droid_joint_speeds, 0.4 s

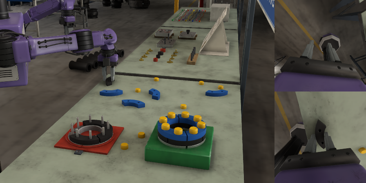R joints 92 -10 76 57 70 95 -28, 510 123 24, 0 0 -100, 91 -41 0, 30. L joints 146 101 57 125 33 150 -20, 350 421 182, 0 0 -100, 26 -97 0, 44. Torso joints 724. Base. Camera 198 -1514 595, 25 90 -36, 96 -27 0

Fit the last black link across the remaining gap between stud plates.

[0.13, 0.11, 0.06, 0.18, 0.02, 0.09, 0.03, 1.00, 0.00, 0.00, 0.01, 0.01, 0.00, 0.01, 0.00, 0.54, 0.000, 0.000, 0.000, 0.000]
